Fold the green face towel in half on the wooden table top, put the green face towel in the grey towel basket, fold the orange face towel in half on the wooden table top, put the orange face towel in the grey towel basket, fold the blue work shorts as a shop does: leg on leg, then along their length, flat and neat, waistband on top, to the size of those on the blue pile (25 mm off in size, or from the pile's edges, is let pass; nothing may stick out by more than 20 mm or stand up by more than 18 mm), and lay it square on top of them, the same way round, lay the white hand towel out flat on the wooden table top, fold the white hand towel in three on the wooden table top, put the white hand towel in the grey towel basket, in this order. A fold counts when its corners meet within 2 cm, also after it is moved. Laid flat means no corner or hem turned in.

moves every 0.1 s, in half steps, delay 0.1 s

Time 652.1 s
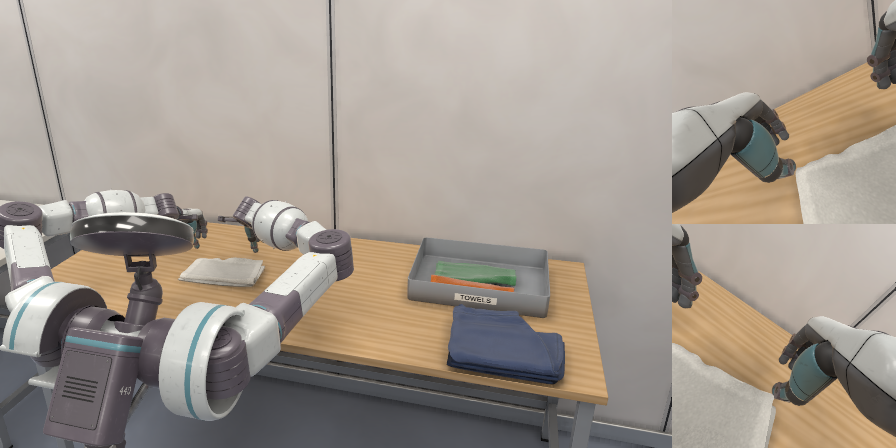C523 R424718738499597525514476596037t521529654i530587655m506587654e495669609 L367719746509597523486524404037t521471653i530413654m506413654e273654631

R503508490480498500500t500496500i500503500m500503500e485486507 L500504490494502501500t500503500i500497500m500497500
R503508490480498500500t500499500i500501500m500501500 L498504489493502500500i500498500m500499500
R500508490480496500500t500496500i500504500m500504500 L498502489493502500500t500503500i500497500m500497500e495500496
R501512488480496500500t500500499i500501500m500501500 L498502489492502501500t500502500i500499500m500499500e495502496
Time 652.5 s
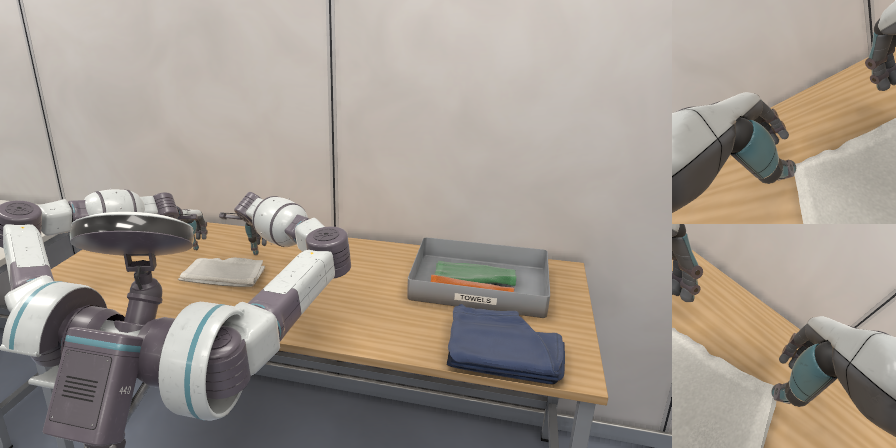C523 R424719736498599513512488598042t521527654i530589655m506589654e492667610 L367719744509598520484521403043t521473653i530410654m506410654e273653631

R503510490478496499500t500496500i500504500m500504500 L500502490t500504500i500496500m500496500
R501508491478498499500t500499500i500501500m500501500 L500502490494502501500t500502500i500499500m500499500
R500508490480498500500t500496500i500503500m500504500 L499504487493502500500t500504500i500496500m500496500
R500510490480496500500t500499500i500501500m500501500 L499504487492502501500t500501500i500499500m500499500
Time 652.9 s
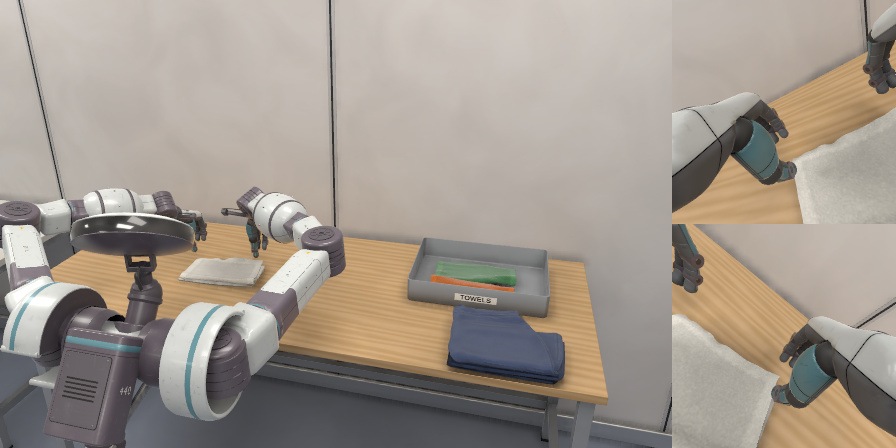C523 R424722733498600497510503599048t521524653i530592655m506592655e489668612 L367720741508598515483516403049t521477653i530407654m506407654e272653631

R503510490480496500500t500496500i500504500m500504500 L498504489493502502500t500504500i500496500m500496500
R503510490480498500500t500499500i500501500m500501500 L500502490494502501500t500501500i500499500m500499500
R501510491480498500500t500496500i500504500m500504500 L498502489493502500500t500505500i500496500m500496500
R501510491480498500500t500495500i500504500m500504500 L498502489493502500500t501501500i500499500m500499500
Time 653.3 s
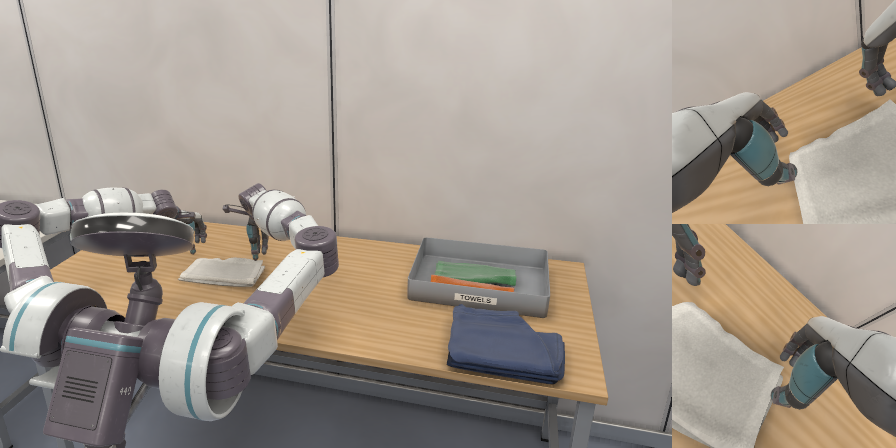C523 R424723730498599485508515599053t521522653i530595655m506595655e484669614 L366721739508599511482512402054t521479653i530405654m505405654e272653630

R500512493 L499502487494502501500t501505500i500496500m500496500
R502514497496498499500 L499502487494502501500t500501500i500499500m500499500
R504516498e501498498 L501502488493502500500t500504500i500496500m500496500
R503514500e501498498 L500502490493502500500t500504500i500496500m500496500
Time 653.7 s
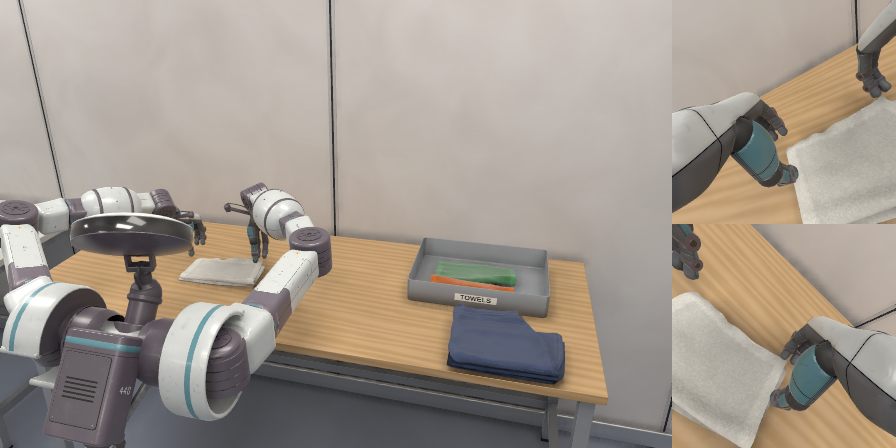C523 R425726728498597474506526596062t521517653i530599655m506599655e480670616 L366721736508600506480507402061t521483653i530402654m505401654e272653630

Re502498497
R501506498 Lt500502500
hold
hold
